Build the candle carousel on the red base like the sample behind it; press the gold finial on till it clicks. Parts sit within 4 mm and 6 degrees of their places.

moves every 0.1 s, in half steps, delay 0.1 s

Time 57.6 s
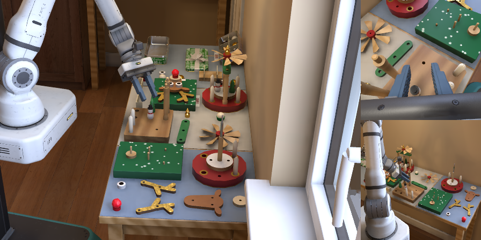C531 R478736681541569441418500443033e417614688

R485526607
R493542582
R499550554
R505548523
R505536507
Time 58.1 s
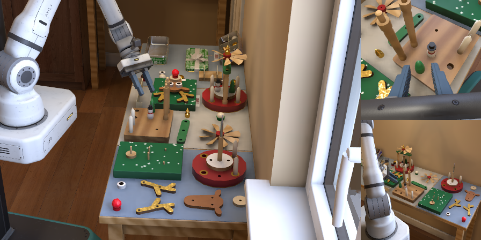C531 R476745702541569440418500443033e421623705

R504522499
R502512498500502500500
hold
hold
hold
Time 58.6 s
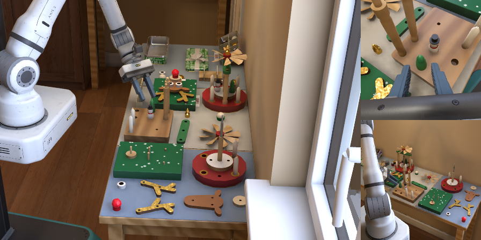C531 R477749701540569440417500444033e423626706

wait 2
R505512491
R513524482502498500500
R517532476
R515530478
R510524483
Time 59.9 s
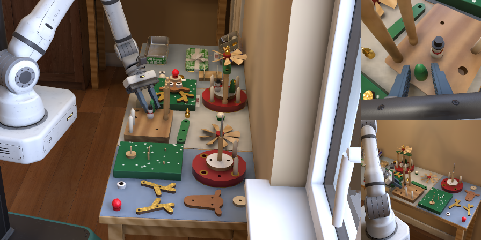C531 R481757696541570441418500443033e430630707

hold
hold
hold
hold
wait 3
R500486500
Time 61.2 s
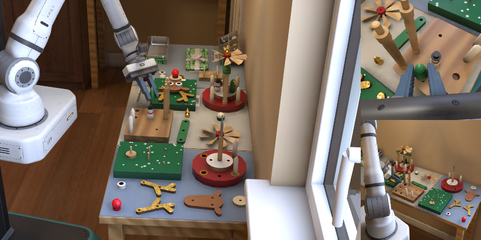C531 R481743696541570441418500443020e423623701

R511390479
R520404456
R532432428
R543460407
R548480396498500500500
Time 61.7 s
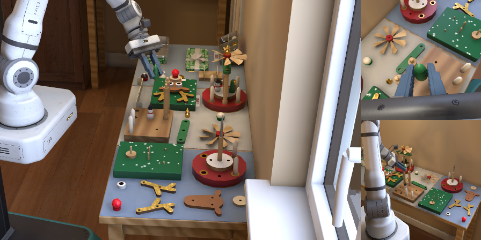C531 R486719683540570441418500443020e410610682

R549484394
R547484393500502500500
R549484394502504500500
R554486398506504501500
R560486403512500502500
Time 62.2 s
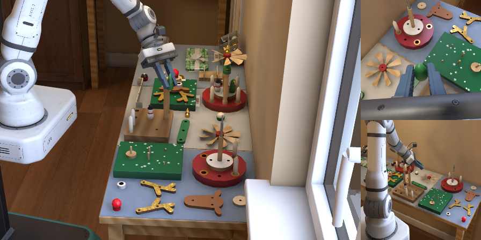C531 R498716657539572442416500445020e412609671

R567486410516492502500
R578486416516484502500
R585486423514474500500
R589486427511466495500
R588484431507462491500
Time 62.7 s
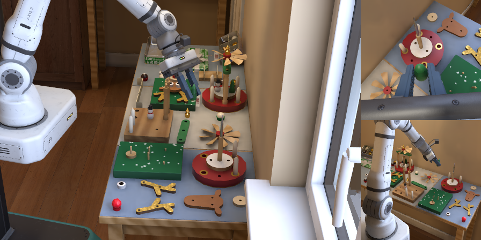C531 R515713638544578456424506435020e415610663

R586484435502462488500
R581488438498462488500
R577494442494462487500
R565518450491460489500
R552548463491460493500
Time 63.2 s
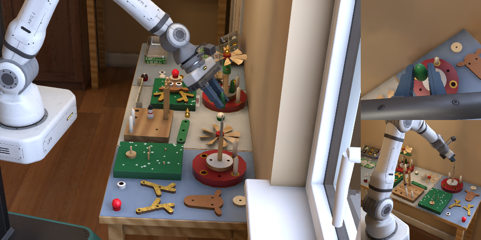C531 R535710622562573473449511415020e422613653

R533580482490460497500
R515596496490460499500
R504608503490462501500
R499610504490466499500
R499600504492474499500
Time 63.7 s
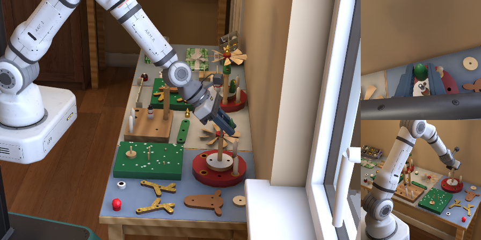C531 R541734618571570491484504401020e439625643

R499582504494480499500
R500558502496488501500
R500540502498492502500
R500520500
R498510500
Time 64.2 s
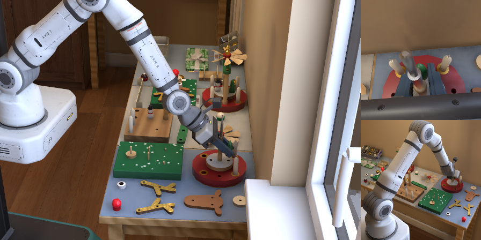C531 R541748619571570496494500400020e446632639

hold
hold
R500500500
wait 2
R500500502
R500502502
R500506502498500498500
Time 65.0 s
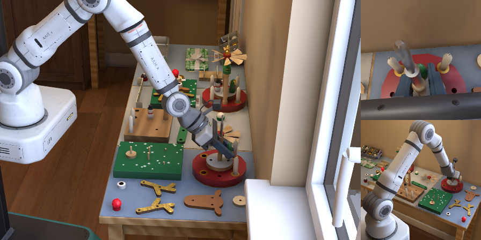C531 R541749619571570496494500400020e447633639

R500510502
R500512502
R500512500
R500512500
R498512500
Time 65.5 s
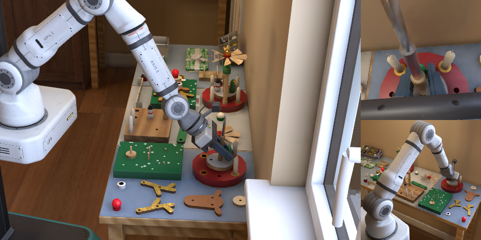C531 R541751619572569496494500400020e448634639

hold
hold
R500500500500500500513
hold
hold
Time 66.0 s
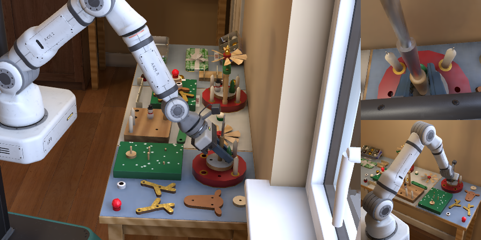C531 R541753619572570496494500400023e449635638

hold
hold
hold
R467482502
R437464504
R420450511502500502500
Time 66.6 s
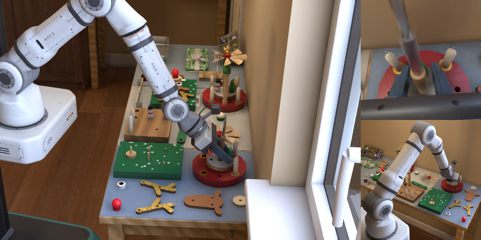C531 R537751620572570496494500400033e445631639

R424452526505500507500
R432454551509500511500
R435454574512500516500
R442458585509502519500
R449464582505504521500
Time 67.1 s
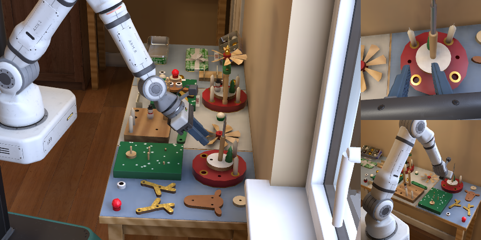C531 R519739631566575500494506400033e429617647

R453468576502506518500
R454470572498506514500
R456470571497508510500
R459470567493508507500
R464474560492506501500
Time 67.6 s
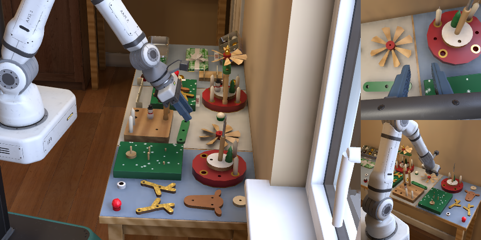C531 R509732648557582497488504401033e418611656

R469478552492504497500e460488527
R469480550493504493500e468484524
R469472562494504487500
R463474578494502483500
R460468583497498479500
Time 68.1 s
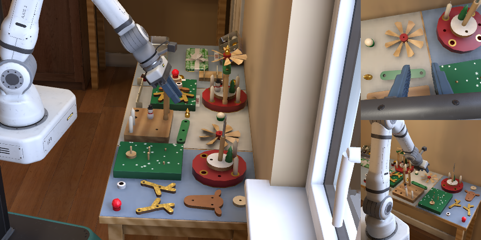C531 R501725662559580489484498401033e407607663

R460470585499494478500
R463480582502490482500
R470492569504490486500
R482508546
R492516527502496498500
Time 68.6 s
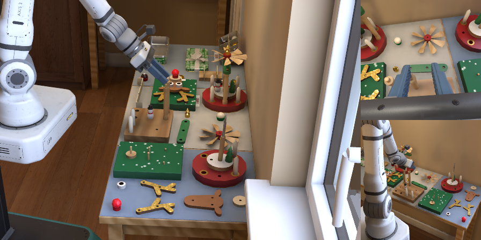C531 R492719681571570491489499401033e397605668

R498516512
hold
R500504500500500502500
hold
hold
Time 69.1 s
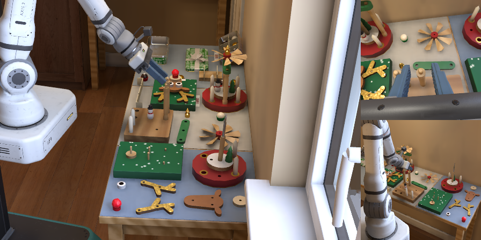C531 R491722685572569493490500400033e399605669

hold
R506514501
R512532504
R516544502
R514540500
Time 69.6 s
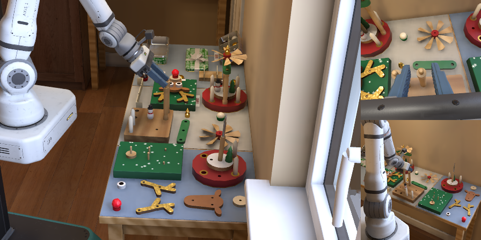C531 R492726685571570493490500400033e403606671

R510530497
R506520499
R504512501
hold
hold
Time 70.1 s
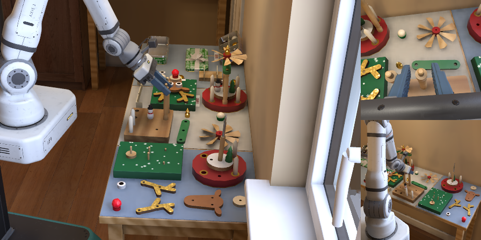C531 R494732685571570493490500400033e411609674

hold
R500500500500500498476
hold
hold
hold
hold
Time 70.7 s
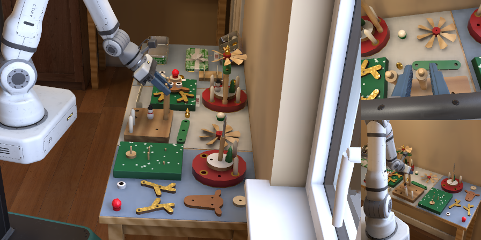C531 R494732685572569493490500400018e412610674

hold
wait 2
R498482500500500500504
R503466494
R520458474500508500500
R541466449500518500500
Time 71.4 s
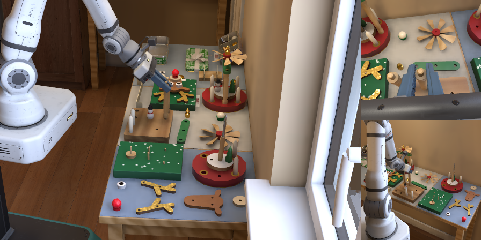C531 R494729685572569493490500400016e409608673

R558478429500528500500
R563488420500534500500
R561494420500536500500
R559496423500538500500
R555496425498538500500
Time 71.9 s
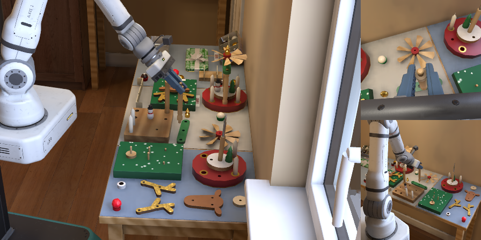C531 R509724666567570475465500406016e415610669

R554498429498538500500
R554500429500538500500
R554500429500538498500
R555500425500538498500
R557502423498538500500
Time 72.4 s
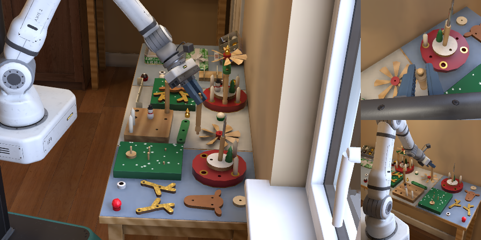C531 R521724650557569456439500421016e425615668

R554504427498532500500
R547506438498524500500
R534508456500516498500
R522508471500510498500
R512506485
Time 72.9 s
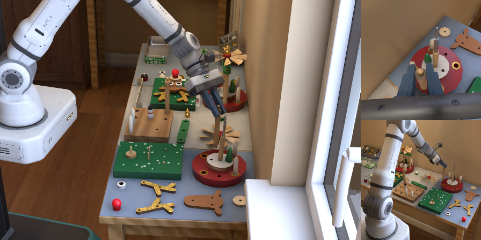C531 R534726633544569443421500439016e439623664

R507504493
R502502498500500500500
hold
hold
hold
R498504500
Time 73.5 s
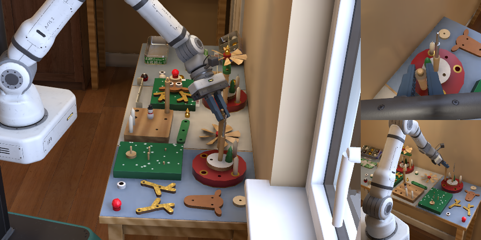C531 R535727631544569442420500440016e440624663

R498508500
R498512500
R500512500
R500512500
R500512500
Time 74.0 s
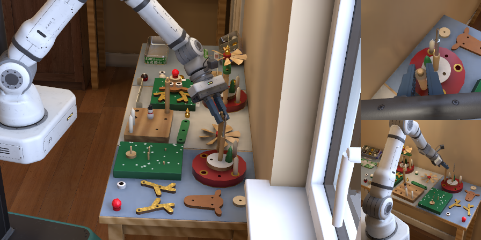C531 R535729631544569442420500440016e441625663

R500512500
R500512500
R500512500
R500512500
hold
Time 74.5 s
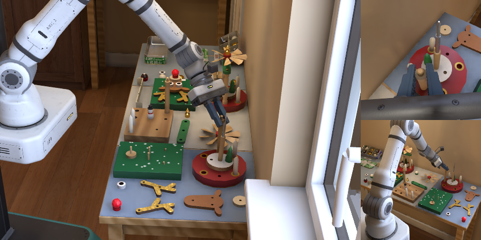C531 R535732631544569442420500440016e443627663

hold
R500504500500500500517
hold
hold
R500500500
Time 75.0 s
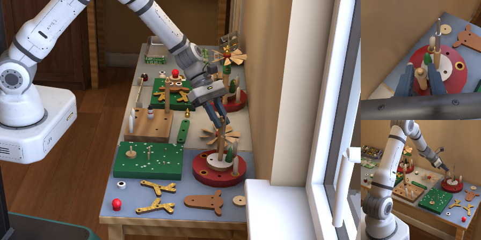C531 R535733631544569442420500440026e443627664

hold
hold
hold
hold
hold
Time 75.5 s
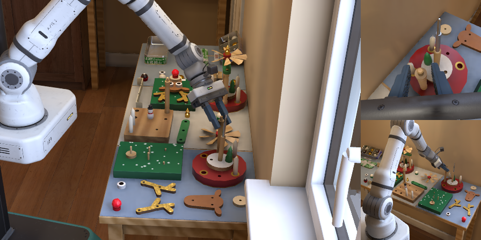C531 R535733631544569442420500440033e443627664

hold
R495482505
R488464513
R472446525500502500500
R457446537500502500497
R432466553500504500500
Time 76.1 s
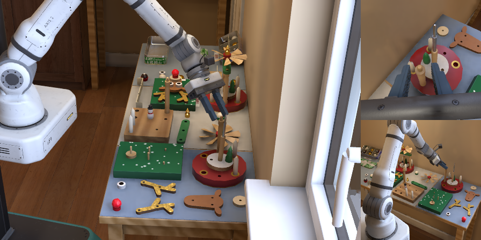C531 R531726635544569442420500440033e439623665

R413494563500506500500
R402512567500508500500
R400518565502510502500
R398520565502510502500
R400522567502510502500
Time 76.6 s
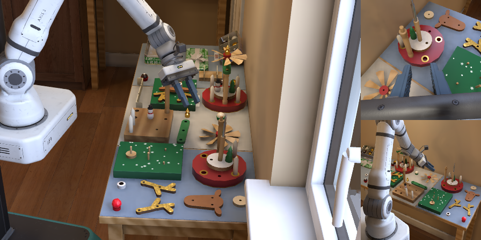C531 R507725652540569439416500446030e424615673

R400522567500512500500
R400524565500512500500
R398526565502512502500
R398528565502510502500
R400534565502510502500
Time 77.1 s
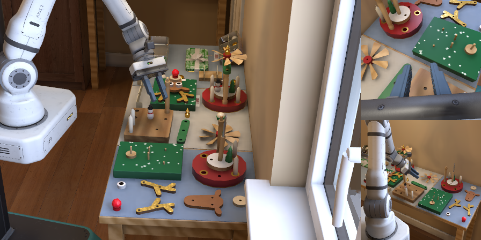C531 R482731668534569436412500453030e417613682

R403538560500510500500
R417540549
R435540536502506502500
R459536519502504502500
R481532507
